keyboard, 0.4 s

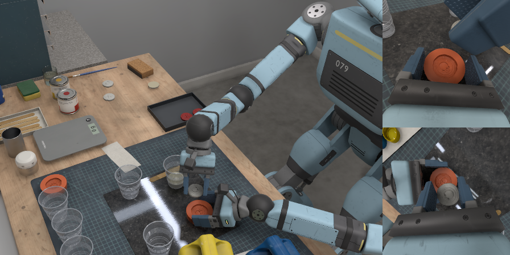R 43 879 769, -4 85 -53, -100 0 7, 43. L 59 949 757, -93 31 21, 22 0 98, 76. Camera 987, 2 65 76, 100 -3 0

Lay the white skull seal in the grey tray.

R> a5 r37 w79 e5 x6 L> x5
